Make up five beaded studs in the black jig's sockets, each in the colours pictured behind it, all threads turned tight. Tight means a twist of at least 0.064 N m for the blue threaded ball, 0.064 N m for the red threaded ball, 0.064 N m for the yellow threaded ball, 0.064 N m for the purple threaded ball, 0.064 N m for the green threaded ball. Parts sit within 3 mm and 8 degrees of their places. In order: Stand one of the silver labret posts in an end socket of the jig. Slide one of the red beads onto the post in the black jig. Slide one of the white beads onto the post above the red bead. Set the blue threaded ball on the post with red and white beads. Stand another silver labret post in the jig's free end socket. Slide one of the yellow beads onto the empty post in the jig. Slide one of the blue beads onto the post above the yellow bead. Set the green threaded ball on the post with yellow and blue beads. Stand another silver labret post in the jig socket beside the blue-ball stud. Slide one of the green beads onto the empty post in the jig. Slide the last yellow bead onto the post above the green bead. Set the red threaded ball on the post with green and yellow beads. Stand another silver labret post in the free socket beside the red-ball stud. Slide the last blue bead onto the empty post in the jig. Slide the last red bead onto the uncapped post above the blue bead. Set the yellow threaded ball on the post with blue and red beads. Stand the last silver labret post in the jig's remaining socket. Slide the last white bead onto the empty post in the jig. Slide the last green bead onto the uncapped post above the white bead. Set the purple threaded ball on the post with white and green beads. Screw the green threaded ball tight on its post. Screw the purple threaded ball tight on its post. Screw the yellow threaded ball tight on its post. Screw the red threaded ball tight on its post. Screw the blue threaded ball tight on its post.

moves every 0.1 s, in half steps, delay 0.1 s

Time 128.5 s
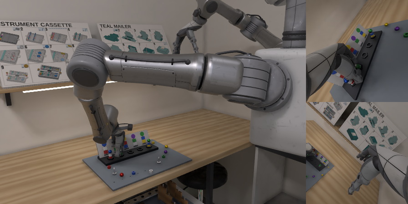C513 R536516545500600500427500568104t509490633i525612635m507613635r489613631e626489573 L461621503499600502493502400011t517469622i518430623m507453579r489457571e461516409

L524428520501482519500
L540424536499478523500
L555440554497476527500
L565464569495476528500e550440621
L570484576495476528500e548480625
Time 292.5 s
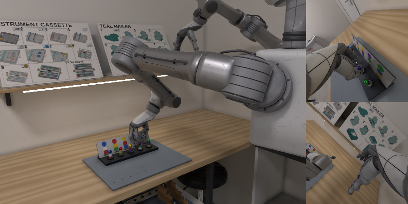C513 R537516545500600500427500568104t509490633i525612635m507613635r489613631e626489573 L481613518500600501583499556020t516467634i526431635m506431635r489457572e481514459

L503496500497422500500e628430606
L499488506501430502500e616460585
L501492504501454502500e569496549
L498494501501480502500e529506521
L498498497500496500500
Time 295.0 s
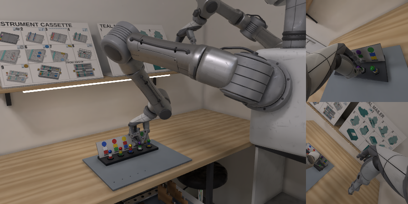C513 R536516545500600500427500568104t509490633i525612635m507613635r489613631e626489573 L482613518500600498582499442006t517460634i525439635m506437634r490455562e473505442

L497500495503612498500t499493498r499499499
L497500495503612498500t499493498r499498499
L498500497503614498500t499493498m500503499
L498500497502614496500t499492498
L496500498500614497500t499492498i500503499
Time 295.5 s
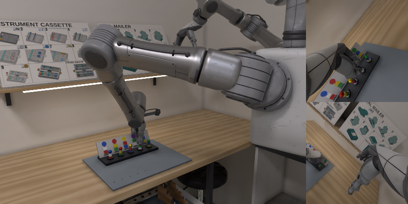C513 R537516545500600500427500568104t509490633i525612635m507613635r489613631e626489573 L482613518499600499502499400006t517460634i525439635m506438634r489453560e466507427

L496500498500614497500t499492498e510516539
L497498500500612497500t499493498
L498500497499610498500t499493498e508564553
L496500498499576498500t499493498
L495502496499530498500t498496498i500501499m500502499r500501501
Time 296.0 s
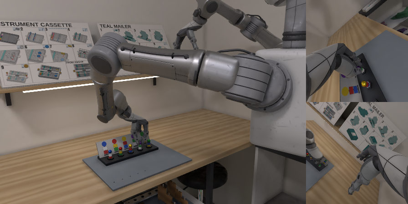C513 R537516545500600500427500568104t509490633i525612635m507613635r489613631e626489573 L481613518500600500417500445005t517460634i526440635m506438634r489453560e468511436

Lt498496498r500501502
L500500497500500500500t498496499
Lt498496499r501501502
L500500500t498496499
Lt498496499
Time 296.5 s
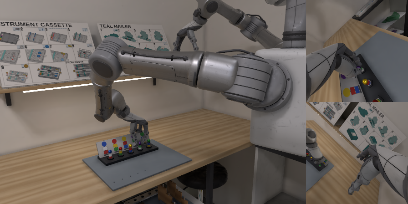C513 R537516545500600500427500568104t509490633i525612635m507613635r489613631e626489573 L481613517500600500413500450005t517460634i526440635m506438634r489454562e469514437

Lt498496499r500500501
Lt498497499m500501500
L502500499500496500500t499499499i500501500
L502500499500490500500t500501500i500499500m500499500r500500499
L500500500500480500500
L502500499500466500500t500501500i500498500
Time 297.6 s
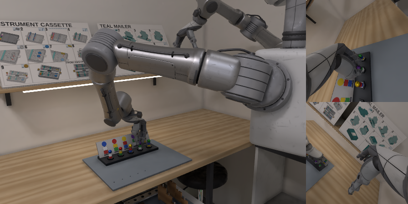C513 R536516545500600500427500568104t509490633i525612635m507613635r489613631e626489573 L481613518501600499463499407013t516464634i526436634m506434634r489455563e466508428

L503496500501390502500t500502500i500498501m500500501r500501506
L503498500500390503500i500498501m500500501r500501506e510508535
L502500499498390504500r500501505
L504502495497390502500m500499500
L503498498500390503500e538506586
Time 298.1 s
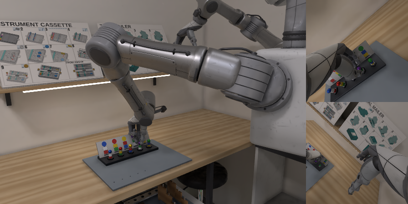C513 R537516545500600500427500568104t509490633i525612635m507613635r489613631e626489573 L481613518501600500559499419018t516467634i526432635m506432635r489456569e469505434

L503498500498390504500r500500501
L503498500498390504500e548516589
L503498500497390502500
L502498499497390502500e544530574
L502500499498390501500
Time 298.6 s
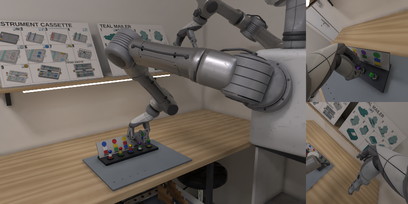C513 R537516546500600500427500568104t509490633i525612635m507613635r489613631e626489573 L481613518501600500600499507019t516467634i526432636m507431635r489457571e479509454

L504500499498392501500e543528558
L506502498497412500500e554502560
L504498499497438500500e585454572
L500494500498450501500e595450573
L498490501501452502500e583470559
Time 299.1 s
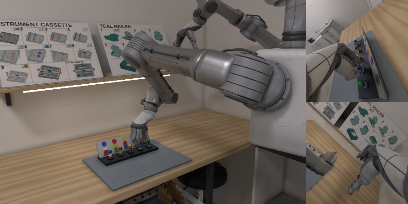C513 R536516546500600500427500568104t509490633i525612635m507613635r489613631e626489573 L482614518501600499562500579019t516467634i526432636m507431635r489457571e492508470

L500496500500458500500e559498542
L500498500500478500500
L499498498500494500500
hold
hold
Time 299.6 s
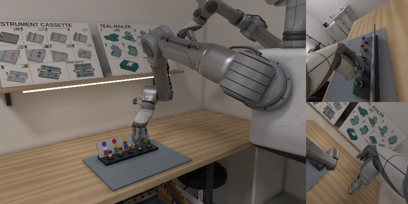C513 R537516546500600500427500568104t509490633i525612635m507613635r489613631e626489573 L481613518500600500537500593019t516467634i526432636m507431635r489457571e505504478

Lt500499500i500503500m500502500
L502500496501502502500t501496500i500505500m500504500
L499500496501504502500i500506500m500504500
L499500496500506500500i500505499m500505500
L499498496500506500500t500497500i500503499m500505500
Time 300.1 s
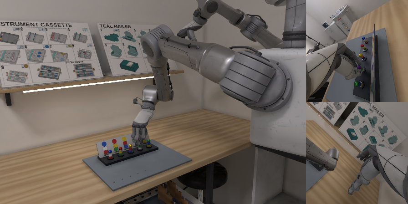C513 R537516546500600500427500568104t509490633i525612635m507613635r489613631e626489573 L481613518500600500538500592012t516464634i526436636m506435635r489457571e505503478

L500498497500504500500i500502500
L500498497500504500500t500499500i499501500m500500499e493510497
L502500496500512500500t500494498i499503499m500501498r500500498e492506496
L500500497500548500500t501491497i499504499m500503498r500500497
L500500497500588500500t500495498i500502499m500502499r500500497
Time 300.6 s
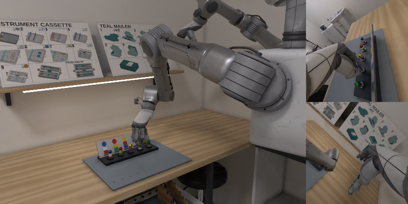C513 R537516546500600500427500568104t509490633i525612635m507613635r489613631e626489573 L481613518500600500544500590008t516463634i525439635m507437635r489457571e504503477

L501498494500610500500t500495498i499503499m500503499r500500497e487454475
L503498493500614500500t500494499i499504499m500504499r500500497e441474444
L503500493500614497500t500493498r500500497e395510413
L501502494502614496500t500492498r500500497e372542387
L502502496503614498500t500492498r500499497e369566369
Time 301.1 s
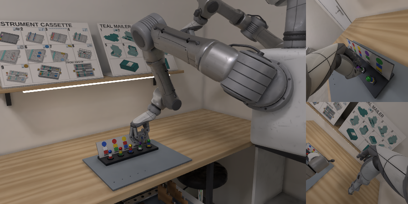C513 R537516546500600500427500568104t509490633i525612635m507613635r489613631e626489573 L482613518500600498598501518007t517462634i525440635m507438635r489457566e494496466

L502500496503614498500t500492498r500499497e393560372
L501500494503614498500t500493497i499504498r500499497e421546380
L501500494503614498500t500493497r500499498
L499500496503614498500t500493497
L498500494502614499500t500493498r500498499
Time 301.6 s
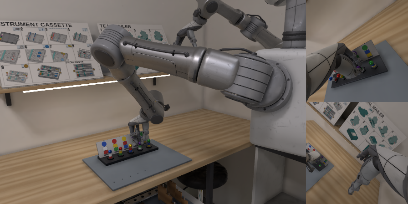C513 R537516545500600500427500568104t509490633i525612635m507613635r489613631e626489573 L482613518500600499566499425006t517461633i525440635m507438635r489455561e470506436

L498498494502614499500t500493498
L498498497503614498500t499493498
L499498498500614497500t499493498e505506521
L498498497500614497500t499492498
L498498497499614498500t499492498
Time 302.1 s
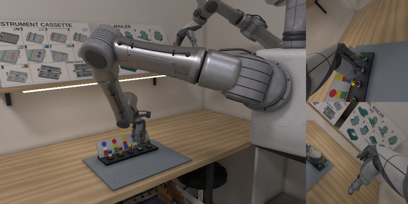C513 R536516545500600500427500568104t509490633i525612635m507613635r489613631e626489573 L482613518499600500468500405006t517462633i525440635m507438635r489453560e467507428

L499498498499612498500t499493498e512558560
L500498500499614498500t499493498e517578566
L498500497497606500500t499493498
L500498497497566500500t499493498
L502498499497526500500t499493498
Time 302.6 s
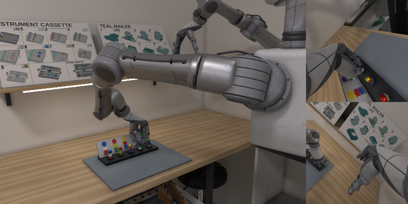C513 R536516545500600500427500568104t509490633i525612635m507613635r489613631e626489573 L481613517500600501403500478006t517461634i525440635m507438635r489453560e471519443

Lt499494499i500502500
L500498497500500500500t499496499m500502499
L500498497500498500500t499497499i500501500
L500500497500496500500t500499499m500501499
L502500499500490500500t500500499i500500499m500500499
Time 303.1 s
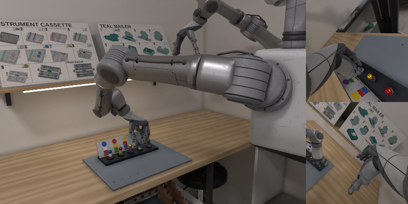C513 R537516545500600500427500568104t509490633i525612635m507613635r489613631e626489573 L481613517500600500401500488007t517462634i526440635m507438635r489453560e472520446

L502498499500480500500t500501500i500499499m500499500
L500498497500464500500
L502498496501434502500t500501500i500498500m500499500
L502498496501406502500t500503500i499496500m500497500
L502496496503392500500t499504500i499496500m500496500
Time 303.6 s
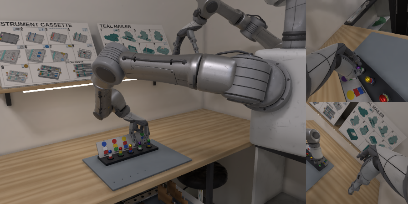C513 R537516546500600500427500568104t509490633i525612635m507613635r489613631e626489573 L481614518499600499413499452011t516464634i526438635m507436635r489453560e467516435

L503496498503390500500t500502500
L504496499502390499500i500497500r500502504
L503496500502390499500i501497501r500503507
L503498500501390502500t500500501r500503507
L503498500501390502500t500501501r500501506e523470543
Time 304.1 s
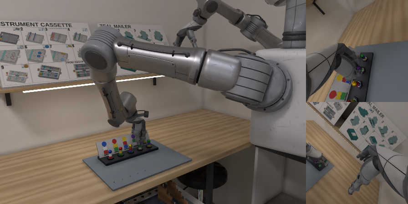C513 R537516545500600500427500568104t509490633i525612635m507613635r489613631e626489573 L482613518501600499494499400018t516466634i526433635m507432635r489456565e468503430

L503498500502390503500m500499500r500500504e510508535
L502500496500390503500r500500503e501546533
L501500494497390502500
L502500496497390502500
L503498500498390504500
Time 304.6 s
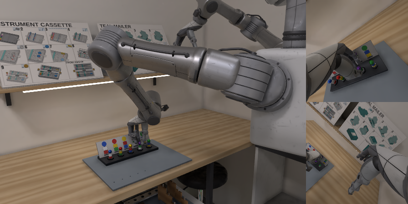C513 R537516545500600500427500568104t509490633i525612635m507613635r489613631e626489573 L481613518501600501575499434019t516467635i526432635m507431635r489457571e470507437

L504498502498390504500e545520588
L504498499498388501500
L504498499498390501500e546530576
L502500499498390501500
L504500499496392501500e557510570
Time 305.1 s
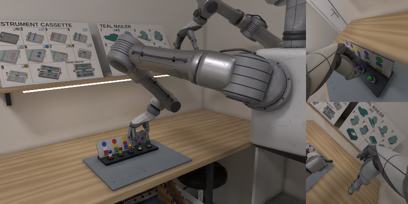C513 R537516546500600500427500568104t509490633i525612635m507613635r489613631e626489573 L481613518501600501596499529020t516467635i526432635m507431635r489457571e479513456

L505502497496406501500e605444597
L503496500498422501500e629426605
L499488506502430503500e616456582
L501490504501454502500e569496549
L500496503500482500500e528508519
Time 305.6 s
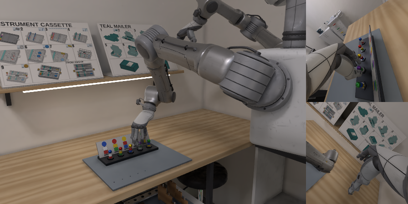C513 R537516546500600500427500568104t509490633i525612635m507613635r489613631e626489573 L482614518500600500544500590020t516467635i526432635m507431635r489457571e503503477

L498500497
hold
Lt500498500i500501500
L502496499t501494500i500505500m500504500
L500496497500504500500
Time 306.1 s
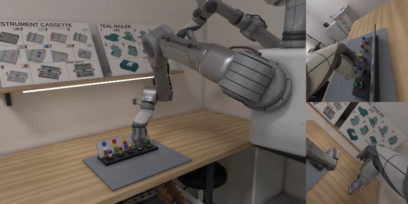C513 R536516545500600500427500568104t509490633i525612635m507613635r489613631e626489573 L481613518500600499537501593019t516467635i526432635m507431635r489457571e506503479

L499498496502506499500t501494500i500505500m500504501
L498498497i500504500m500504500e489508495
L498498497500504500500t500498500i499501500m501500500e488510494
L500500497500504500500t500494498i499503499m500501499r500500499e490512497
L503500498500506500500t501490496i499504498m500502498r500500497e494510499
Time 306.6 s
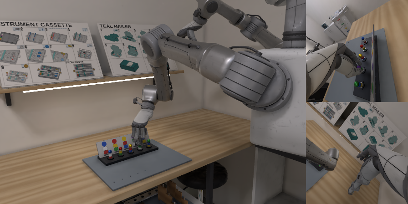C513 R537516545500600500427500568104t509490633i525612635m507613635r489613631e626489573 L481613518500600500541500591009t516462635i526437636m507436635r489457571e505503478

L502500496500508500500t501490496m499503498
L500498497501536502500t500493498r500500497
L500498497501574502500t500495499m500502500r500500497
L502498496500596500500t500495499r500500497
L501498494499602498500t500493498m500502500r500500497e468468464
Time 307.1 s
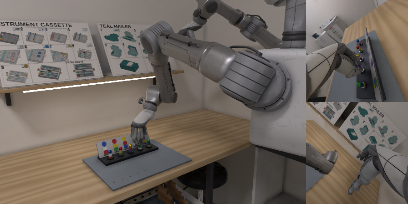C513 R537516546500600500427500568104t509490633i525612635m507613635r489613631e626489573 L481613518499600500565501576007t517460634i526437635m506437634r489457567e505499477

L501500494500604497500t500491497i499505498m500502499r500499497e419496433
L501502494503604498500t500492497r500499497e382530405
L501502494503602498500t500491497i498506498m500503498r500499497e374552386
L499500496503602498500t500491497m500503499r500499498e383566379
L499498498504602499500t500491497
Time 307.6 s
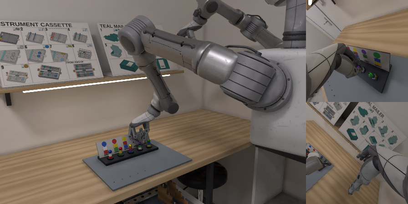C513 R536516545500600500427500568104t509490633i525612635m507613635r489613631e626489573 L482613518500600499600500493006t517459634i526437635m507437634r489455562e485499458

L500498497504602499500t500491497r499498499e431542395
L501500494502602499500t500491497
L497500495502602499500t500492497
L497500495502602499500t500492497
L498498497502604499500t500492497
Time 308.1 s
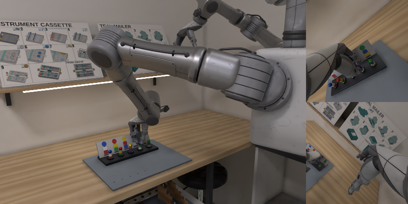C513 R537516545500600500427500568104t509490633i525612635m507613635r489613631e626489573 L482613518499600499554500416006t517459634i525437635m506437635r489453560e468507433

L498498497500604497500t499491497
L498498497500602497500t499491497
L498498497500602497500t499491497e505510521
L497498500500602497500t499492498
L496500498499602498500t499493498i500504499
